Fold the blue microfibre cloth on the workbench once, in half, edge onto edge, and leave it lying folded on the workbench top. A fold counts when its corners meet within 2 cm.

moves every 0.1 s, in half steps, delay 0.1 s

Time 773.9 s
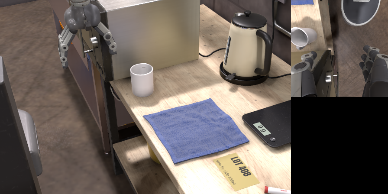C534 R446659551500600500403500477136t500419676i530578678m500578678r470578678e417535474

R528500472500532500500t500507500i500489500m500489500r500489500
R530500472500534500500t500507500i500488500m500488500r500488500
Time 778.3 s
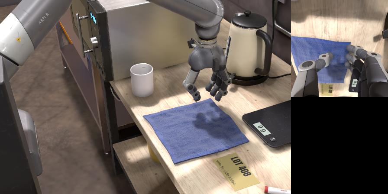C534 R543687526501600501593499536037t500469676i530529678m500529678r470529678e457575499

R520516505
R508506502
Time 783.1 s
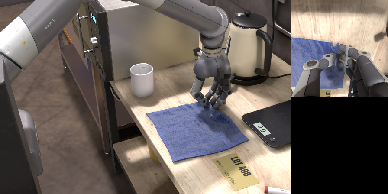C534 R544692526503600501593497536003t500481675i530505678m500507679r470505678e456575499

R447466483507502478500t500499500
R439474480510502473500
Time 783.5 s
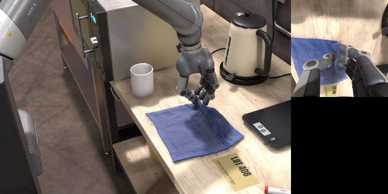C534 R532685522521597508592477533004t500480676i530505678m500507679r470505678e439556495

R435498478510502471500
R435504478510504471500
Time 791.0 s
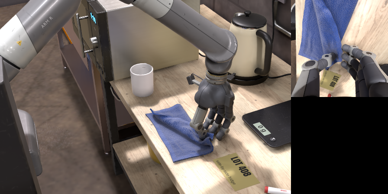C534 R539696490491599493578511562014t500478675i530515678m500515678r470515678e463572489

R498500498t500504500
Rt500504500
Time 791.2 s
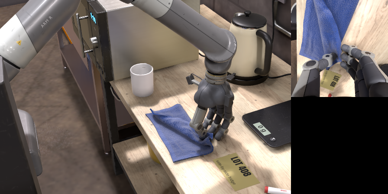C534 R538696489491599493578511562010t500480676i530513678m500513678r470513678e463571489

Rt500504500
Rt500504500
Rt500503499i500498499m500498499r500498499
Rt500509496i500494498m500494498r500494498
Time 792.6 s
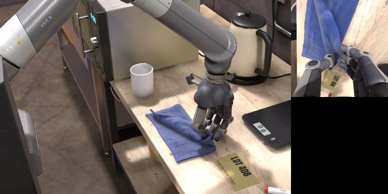C534 R539696490492600494578510562003t500486674i530507676m500512678r470508677e463571488

R492470494509496490500t500501500r500501501
R485458487513494487500i500501501
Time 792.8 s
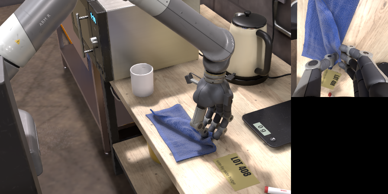C534 R538693489496600497577505563004t500485675i530508677m500512679r470508677e460566486

R477452481515494483500t500501500
R475462480513494485500t500500501m500497499e458440465
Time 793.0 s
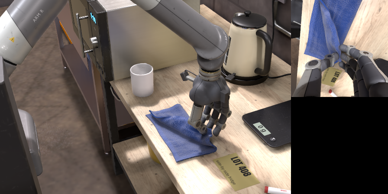C534 R536688487502600503576496565004t500485675i530509678m500512679r470509678e456558482

R479474485509496488500
R490488491504498494500
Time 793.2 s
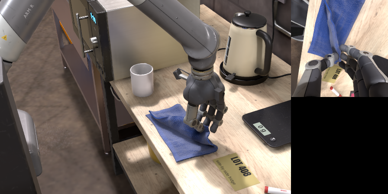C534 R533684485507600506574490566004t500485676i530509678m500512679r470509678e452553479

hold
hold
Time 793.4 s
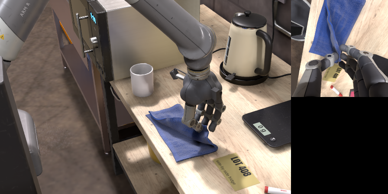C534 R533684485508599507574489566004t500485676i530509678m500512679r470509678e451552478

R500500502
hold
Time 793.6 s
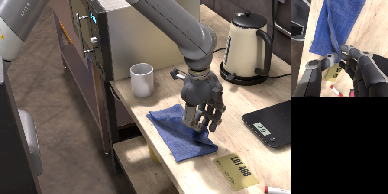C534 R533684485508599507574490566004t500485676i530509678m500512679r470509678e451552478

hold
hold
hold
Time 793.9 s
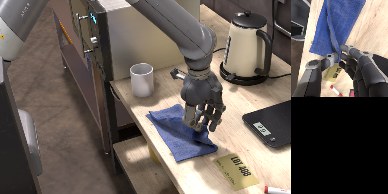C534 R533684485508599507574490566004t500485676i530509678m500512679r470509678e451552478

R489496489504498494500
R475492478513498489500
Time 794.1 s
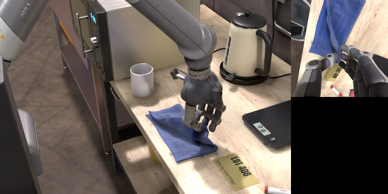C534 R532684484509599508574488567004t500485676i530509678m500512679r470509678e451551476

R464492468519498483500
R460498464521496479500
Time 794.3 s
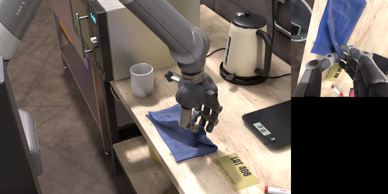C534 R529683481516598515572478566004t500485676i530509678m500512679r470509678e448546469

R464504468519496479500
R472508472517496483500e494478430
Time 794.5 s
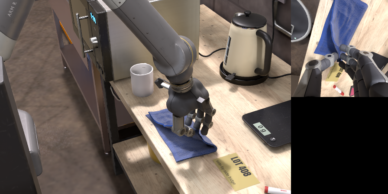C534 R525683478523594523569467565004t500485676i530509678m500512679r470509678e446541459

R473512474515496485500e502488438
R479516481513498487500e510494436
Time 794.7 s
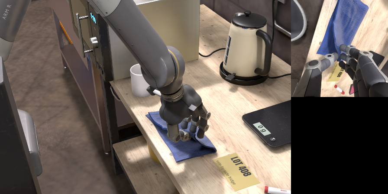C534 R522685475528592529565460564004t500485676i530509678m500512679r470509678e446540452

R483516483511498489500e514500439
R481518485513498491500e515506451
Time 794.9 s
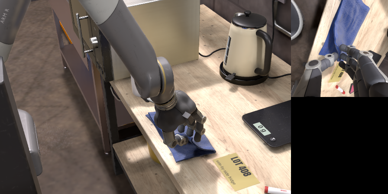C534 R520686473532589532563454563004t500485676i530509678m500512679r470509678e447540445

R483520485513498491500e516508465
R487522485511498489500e521512487
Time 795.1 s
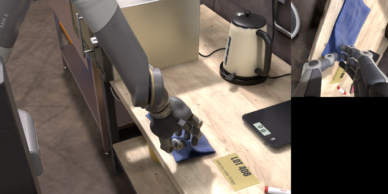C534 R518689471535586537561449561004t500485676i530509678m500512679r470509678e449541441

R489522487511498489500e526516506
R492516494507498490500e519512509
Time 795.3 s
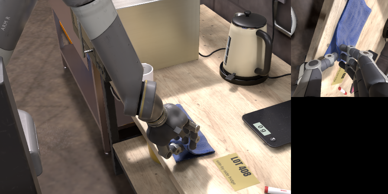C534 R517691470539583540558444559004t500485676i530509678m500512679r470509678e452542442

Re508506504
hold
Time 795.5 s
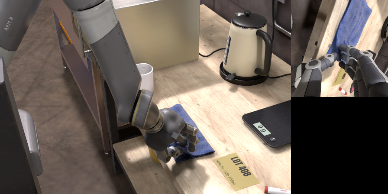C534 R516692470540582541557442559004t500485676i530509678m500512679r470509678e453543442

hold
Rt500500499
Rt500497500i500504501m500501500r500504501
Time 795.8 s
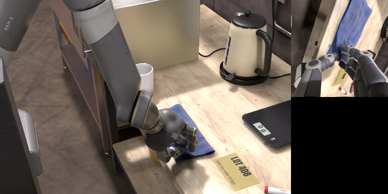C534 R516692470540582541557442559004t500485676i530509678m500512679r470509678e453543442

Rt500490500i500513501m500510500r500513501
Rt500485500i500515500m500515499r500519500
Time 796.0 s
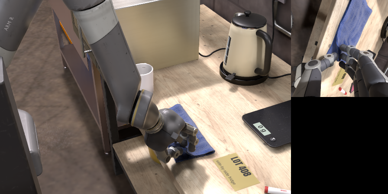C534 R516692470540582541557442559009t500481676i530513678m500514678r470513678e453543442

Rt500486500i500516500m500516500r500516500
Rt500491500i500511500m500511500r500510500
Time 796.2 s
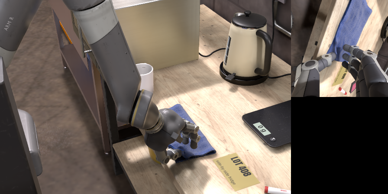C534 R516692470540582541557442559029t500472676i530523678m500524678r470525678e453543442

Ri500507500
hold
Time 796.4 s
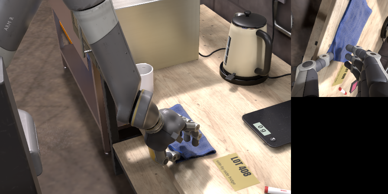C534 R516692470540582541557442559038t500469676i530529678m500529678r470529678e453543442

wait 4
R500500498
R492500492496500506500e492496508
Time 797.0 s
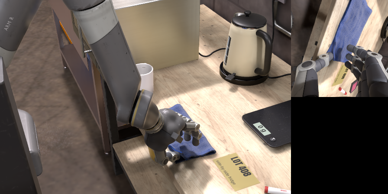C534 R516692470540582541557442559039t500468676i530530678m500530678r470530678e453543442

R481502481489500511500e483490517
R473502474483500515500e477486519
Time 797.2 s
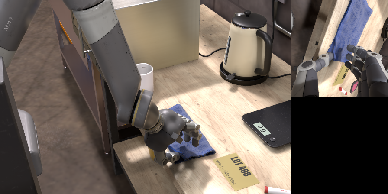C534 R515692468538584539559446560039t500468676i530530678m500530678r470530678e451542444

R470500470481500519500e475486523
R472500470479500521500e476490531
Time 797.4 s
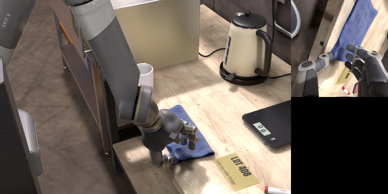C534 R512692465532589534562453563039t500468676i530530678m500530678r470530678e448540446

R474500472479500521500e482494541
R477494475481500519500e479496551
